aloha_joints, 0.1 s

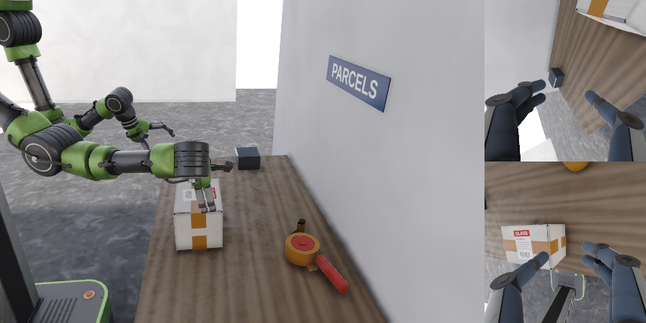R joints 21 47 52 62 -108 79, 719 -305 266, 16 34 -92, 7 -94 -34, 50, tips 0 -34 146, 12 33 146, -12 33 147. L joints -23 5 118 -13 -110 38, 570 124 259, 79 30 -54, -51 -19 -84, 59, tips 0 39 145, 12 -37 146, -12 -37 146. Torso joints 694. Base. Camera 709 -1076 744, 12 89 -43, 99 -12 3
[-0.404, 0.086, 2.063, -0.218, -1.919, 0.665, 0.47, 0.000, 0.039, 0.145, 0.012, -0.037, 0.146, -0.012, -0.037, 0.146, 0.359, 0.828, 0.912, 1.083, -1.882, 1.387, 0.39, 0.000, -0.034, 0.146, 0.012, 0.033, 0.146, -0.012, 0.033, 0.147, 0.694, 0.000, 0.000, 0.000]

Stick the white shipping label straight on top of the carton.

done
